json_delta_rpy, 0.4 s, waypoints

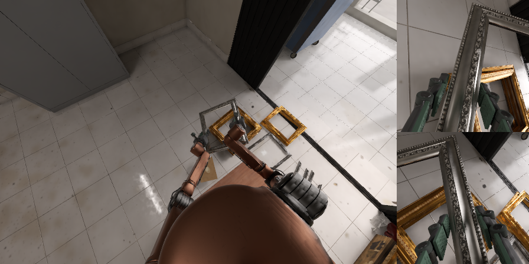R 567 -533 377, 36 -62 -70, -37 -78 50, 44. L 671 -309 218, 44 -62 -64, -36 -78 51, 49. Camera 372 -23 1273, 30 -21 -93, -57 -82 1

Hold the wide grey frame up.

{"right": {"position": {"x": 0.1, "y": 0.4, "z": 0.9}, "rotation": {"roll": 0.6, "pitch": -0.3, "yaw": 0.0}, "grip": 0.25}, "left": {"position": {"x": 0.0, "y": 0.4, "z": 0.4}, "rotation": {"roll": -0.1, "pitch": 0.1, "yaw": 0.0}, "grip": 0.25}}
